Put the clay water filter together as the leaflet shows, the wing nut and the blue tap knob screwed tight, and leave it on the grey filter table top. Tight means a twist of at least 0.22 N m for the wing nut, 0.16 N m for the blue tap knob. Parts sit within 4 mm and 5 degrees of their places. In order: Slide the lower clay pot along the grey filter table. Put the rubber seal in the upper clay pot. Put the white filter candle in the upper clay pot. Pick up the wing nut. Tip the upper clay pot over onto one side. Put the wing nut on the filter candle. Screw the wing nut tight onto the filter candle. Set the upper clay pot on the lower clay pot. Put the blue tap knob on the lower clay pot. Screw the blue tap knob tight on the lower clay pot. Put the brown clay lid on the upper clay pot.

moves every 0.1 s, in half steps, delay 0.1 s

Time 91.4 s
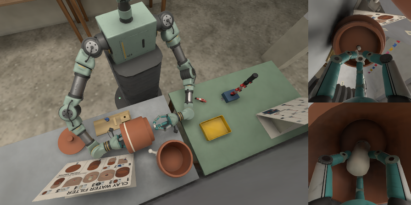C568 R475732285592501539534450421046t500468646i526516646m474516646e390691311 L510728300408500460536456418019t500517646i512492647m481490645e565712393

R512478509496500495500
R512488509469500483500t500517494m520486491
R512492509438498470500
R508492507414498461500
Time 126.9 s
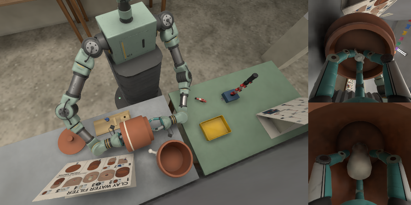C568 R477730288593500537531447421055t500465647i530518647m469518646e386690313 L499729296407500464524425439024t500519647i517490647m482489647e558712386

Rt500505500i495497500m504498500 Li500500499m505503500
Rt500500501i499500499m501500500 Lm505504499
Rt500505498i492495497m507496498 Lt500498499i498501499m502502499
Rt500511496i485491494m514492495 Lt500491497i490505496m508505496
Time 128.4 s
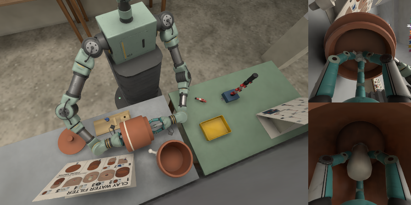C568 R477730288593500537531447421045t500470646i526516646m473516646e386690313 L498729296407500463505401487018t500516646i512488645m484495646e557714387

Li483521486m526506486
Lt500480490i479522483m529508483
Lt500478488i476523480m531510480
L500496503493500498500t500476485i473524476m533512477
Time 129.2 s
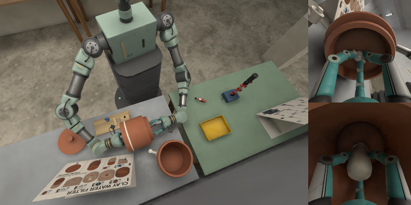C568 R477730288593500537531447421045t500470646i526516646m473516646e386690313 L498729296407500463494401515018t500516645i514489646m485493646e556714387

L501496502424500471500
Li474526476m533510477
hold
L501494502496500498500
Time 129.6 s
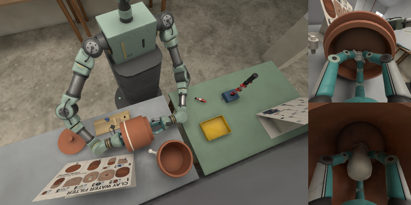C568 R477730288593500537531447421045t500470646i526516646m473516646e386690313 L498729296407500463477421557017t500516646i514489646m486493646e555715388

hold
hold
Lt500487494i484513491m518507491
Lt500501500i499500500m501500500
Lt500502500i501499500m499499500
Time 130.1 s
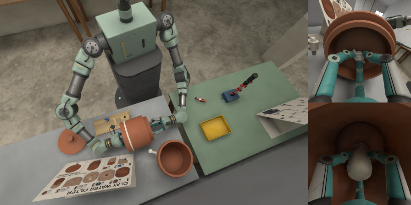C568 R477730288593500537531447421045t500470646i526516646m473516646e386690313 L498730297407500463477422559018t500517646i515490646m486493646e555715388

Lt500502500i502499500m498498500
Lt500503499i504499499m498498499
Lt500507500i507498500m494496500
Lt500507500i509498500m493495500
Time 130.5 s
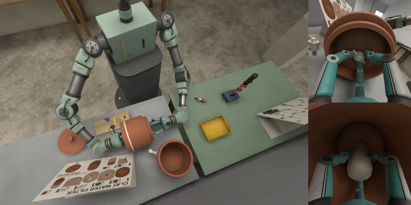C568 R477730288593500537531447421045t500470646i526516646m473516646e386690313 L499729296407500463477422559024t500520646i516487646m482491646e555715387

Lt500505501i509499501m493494500
Li507500501
hold
Li501501500m500500501
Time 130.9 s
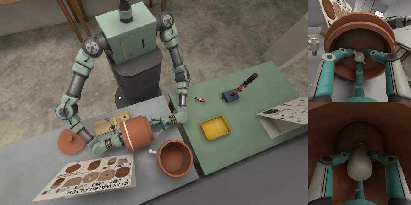C568 R477730288593500537531447421045t500470646i526516646m473516646e386690313 L499729296407500463477422559039t500526646i525486646m476486646e555715387

Lt500497499i496502499m504503499
Ri468480480m530480482 L504498505t500493498i491505497m509505497
L508496507t500490496i487507495m512507495
L515496509t500503501i500500501m499499501
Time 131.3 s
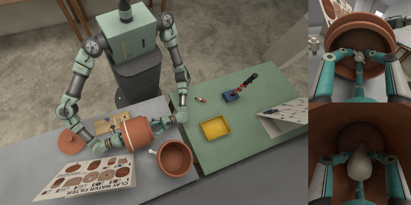C568 R477730288593500537531447421045t500470646i526516646m473516646e386690313 L499729296407500463477422559031t500522645i522487645m480488645e555715387

L520496512498500501500
R498498501489500496500 L520496512520500510500t500508503i508497504m493496504
R498498501467500487500 L515498509558500526500t500503501i504498502m496498502
R498498501448500480500 L507496505595502540500i501499500
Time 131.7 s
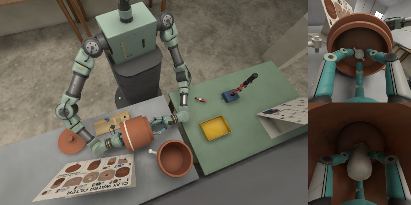C568 R477730288593500537531445423045t500470646i526516646m473516646e386690313 L502729298407500463479419554037t500527647i523487647m477486647e557715389

R498498501436500474500 L502496503615502547500
R498498501444500478500 L493498501599502539500t500494500i494504499m505503500
R500498500463500486500i470478481m533483482 L483498495564500523500i495503500
L474498493t500494500i495503500m505503500
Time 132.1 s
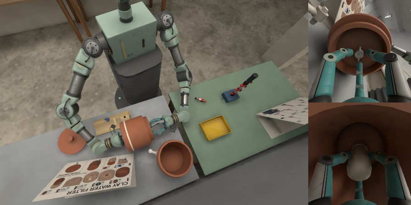C568 R477729289593500537522420444045t500470646i524517646m471514646e386692314 L502729298407499464501400499034t500524647i521488647m478487647e558713388

Rm534485482 L478496492t500494500i495503500m505503500
L479494493t500494500i495503500m504503500
Lt500494500i495503500
Lt500494500i495503500m503503501
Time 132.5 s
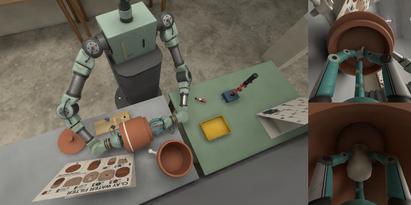C568 R476730287593501537521417448045t500470646i526516646m473516646e385692314 L500730297407500464503400491021t500517647i516491647m484489646e557713387

Lt500494500i495503500
Lt500494500i495503500
R507498509 Lt500499499i499501499m503504500
R507498509515498506500 L486492498493500501500m504505500
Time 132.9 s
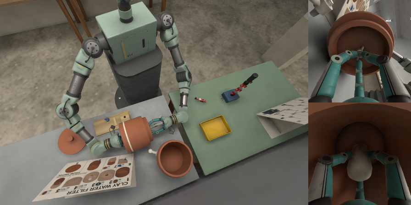C568 R476730287593501536521417448045t500470646i526516646m473516646e385692314 L500730297407501464503400491016t500513648i513492648m484488647e557713387

R507498509542498515500 L486492498485500497500
R507498509567498527500 L486492498478500494500
R507498509580500531500m531481482 L488490497474498493500m504504500
R507498509571500528500 L488490497477498493500m504504500
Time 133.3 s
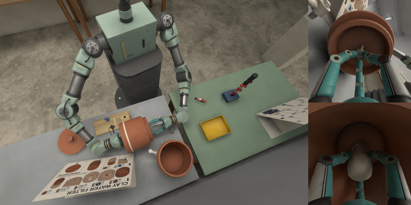C568 R476730287593501537528434430045t500471646i527515646m474517646e386691314 L500730297407501464500400498015t500514647i513492647m486491647e557713387

R507498509546500517500 Lm504503500
hold
Rt500524489i467480481m529479482 L489492499494500502500m504502500
hold
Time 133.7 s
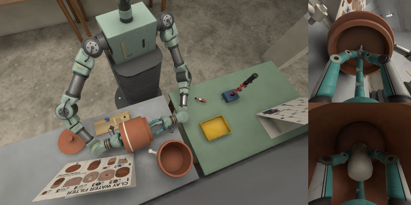C568 R476730287593500536533457416045t500471645i528515646m475518645e386690313 L500730297407501463497400505012t500513647i513492647m488493646e557713387

Lm504502501
Lt500491495i487508493m510506494
Lt500481489i476514483m520512485
L497492502t500476485i470517477m526515478
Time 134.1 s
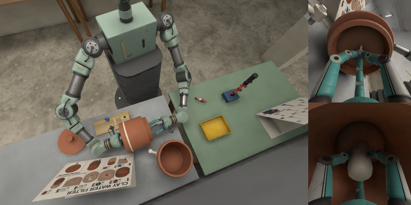C568 R476730287593500536533457416045t500471645i527515646m474517645e386690313 L500730297407500463498400506007t500512646i512492647m493496645e557714387

Ri467481481m529479483 L507494509t500478487i473517479m521512483
L510494510t500487491i481513486m513508489
L513494510t500502498i498503496m496498499
L512494509t500514501i510496500m484491503
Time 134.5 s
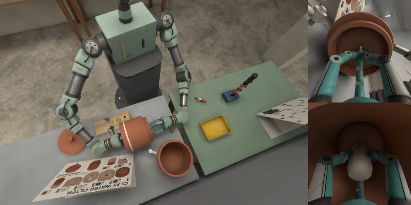C568 R476730288593500537533457416045t500470646i527515646m474517645e386690313 L500730297407499464498400506006t500512646i511491646m494496644e557714388

L511494507t500518503i513494500m482489503
Li514493503m485491504
L502498503m493496501
hold
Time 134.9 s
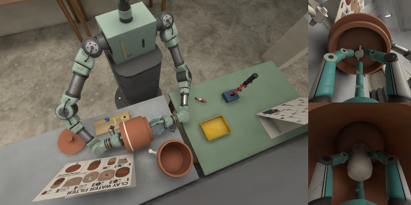C568 R477730288593500537533457416045t500470646i527515646m474516645e386690313 L502729298407499463498400507036t500526646i522487646m478487646e558714388

hold
Ri466481480 L501496504
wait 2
Rm529479482
L500496503522500508500
L498496501565500525500
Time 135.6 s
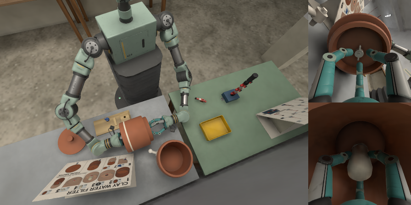C568 R477730288593500537533457416045t500470646i527515646m474516645e386690313 L502729298407499464499400507038t500527646i524487646m477486646e558714388

L493496498580500531500
L485496494561500523500
L479496493
L481496495508500504500
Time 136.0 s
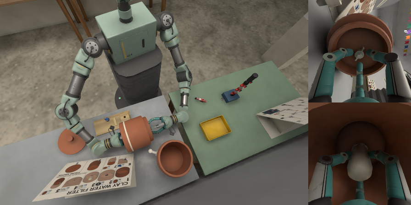C568 R477730288593500537533457416045t500470646i527515646m474516645e386690313 L500729297407500463512406470038t500527646i524487646m477486646e558713388

L489496499
hold
Lt500495500i496502500m504502500
L500496503
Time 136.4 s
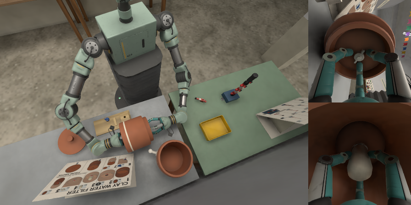C568 R477730288593500537533457416045t500470646i527516646m474516645e386690313 L498729296407499463513406468038t500527646i524487646m477486646e557713387

Li496502500m504502500
Lt500495500i496502500m504502500
Li496502500m504502500
Lt500496500i496502500m504502500
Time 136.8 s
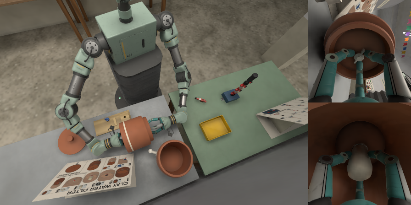C568 R477730288593500537533457416045t500470646i527516646m474516645e386690313 L498729296407499463513406468027t500520646i519489647m481489646e557713387

Lt500495500i499500500m504503500
Lm500501500
Lt500495500
Lt500494496i490506495m509506495
Lt500487493i481512490m519511490
Lt500482489i474515484m526515484
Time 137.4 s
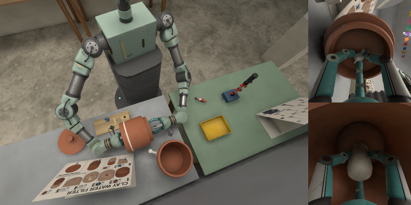C568 R477730288593500537533458416045t500470646i526516646m474516645e386690313 L498729296407499463513406468021t500516647i518490646m484490646e557713387

Lt500484492i478512488m521512488
Lt500488494i482508491m517509491
hold
Lm517510491
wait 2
L500496503463500486500t500484492i477511487m522513487
L500496503427500471500t500483491i476512486m523513486
Rt501525489m529478482 L501496504398500461500m523513485
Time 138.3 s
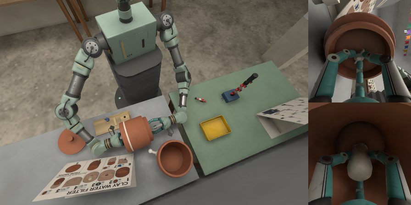C568 R477730288593500537533458416045t500470646i527516646m474516645e386690313 L498729296407500463510403477019t500516646i516490646m484492646e557713387

L501498504397500459500m525511485
L501496504425500470500
L501498504459500484500i480514487
L501498504t500482490i480516486m529510483
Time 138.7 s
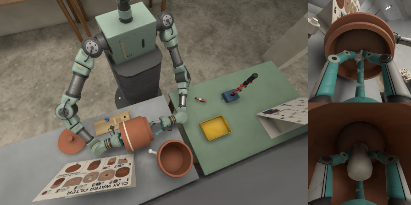C568 R477730288593500537533457416045t500470646i527515646m474516645e386690313 L498729296407500464489405529019t500516646i513488646m482494646e556714387

Lt500479488i478519483m532510480
Lt500477486i476521480m535511477
Lt500476485i475522478m536512475
Li475522479m536511475
Li475522479
L501498504493500498500
L501498504471498489500i475523479m536510476
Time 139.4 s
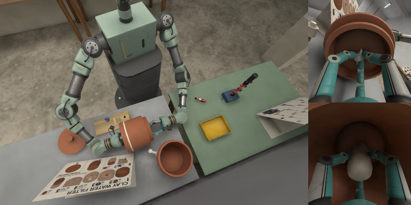C568 R477730288593500537533457416045t500470646i527515646m474516645e386690313 L498729296407499464488406532018t500515646i513489645m483494646e555714386

L501498504448498480500
L502498503431498473500
L502498503431500473500t499477486i475525478m537507476
L503496500450500481500t499477486i476527478m536504477
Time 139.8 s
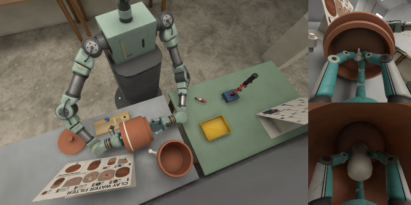C568 R477730288593500537533457416045t500470646i527515646m474516645e386690313 L498729296407499463479420556017t500514645i513487646m484498645e555715387

Rt501525489i465482480m528477483 Lt499477486i477529478m536501478
Lt499477486i478531477m536498478
Lt499477486i479532477m536496479
Lt499478486i479533477m536495479
Lt499479487i479532477m535496480
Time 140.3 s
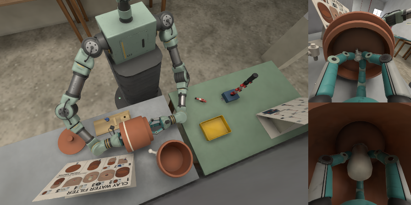C568 R477730288593500537533457416045t500470646i527515646m474516645e386690313 L498729296407499464474431567016t500514645i512485646m485501644e554715387

Lt499489495i489517492m519501492
Lt500501500i499500500m500501500
L506496501t500502500i501499500m499499500
Lt500502500i503499500m498497500
Lt500503500i504499500m498495500
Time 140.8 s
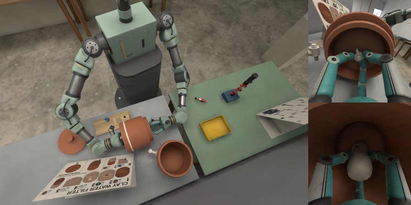C568 R477730288593500537533457416045t500470646i527515646m474516645e386690313 L498729296407499464474431568021t500517646i512484646m482503644e554715387

Lt500508500i509499500m493492501
L501496502t500508500i508501500m492487502
Lt500506501i507502501m491485503
Lt500503501i504502501m491483504
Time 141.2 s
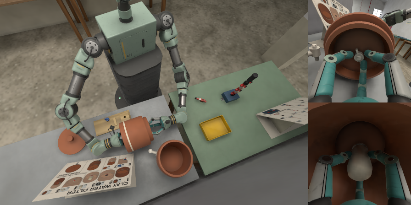C568 R477730288593500537533457416045t500470646i526516646m473516645e386690313 L498729296407499464474431568030t500524646i519484646m479501643e555715387

Li502502501m491482505
Lt500501500m491481505
Lm493475505
L504504502m493474505
